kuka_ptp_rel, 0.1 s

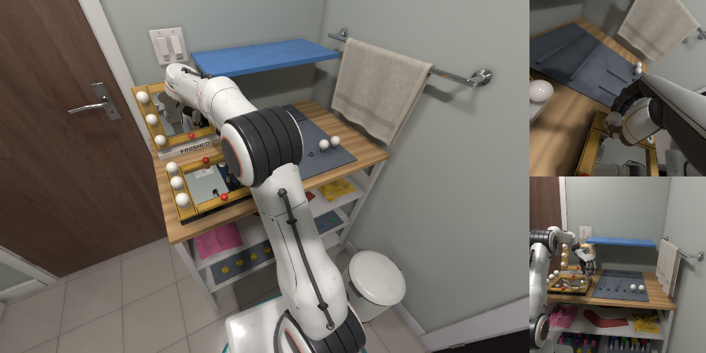R joints -13 29 72 -70 108 74, 683 7 90, 1 0 -100, -2 -100 0, 32, tips 20 38 177, 34 91 178, 9 91 178, -14 61 79, -31 60 72. Torso joints 335. Base. Head -20 45. Camera 19 130 584, 67 -24 -71, -34 -94 0

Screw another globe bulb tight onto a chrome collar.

PTP_REL {A1 -0.04, A2 0.16, A3 -0.23, A4 -0.17, A5 0.33, A6 -0.03}
GRIP(33.9)
SET_thumb({thumb_x 0.0, thumb_y -0.9, thumb_z 0.1})
SET_index({index_x 0.2, index_y 1.7, index_z 0.0})
SET_middle({middle_x 0.1, middle_y 1.2, middle_z 0.1})
